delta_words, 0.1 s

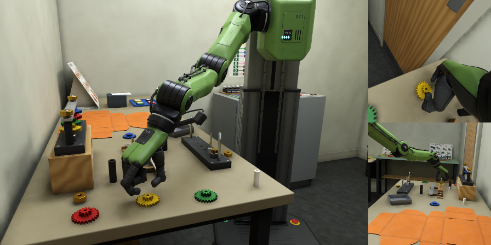R -82 290 531, 0 100 0, -69 0 -73, 19, tips 17 24 106, 17 71 107, 6 43 74, -10 41 66. Base. Camera 312, 0 24 97, 100 0 0

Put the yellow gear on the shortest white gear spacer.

R right 1 down 18 near 1 ccw 2 open 1t500500500i500500500m500500500r500500500 B500500500
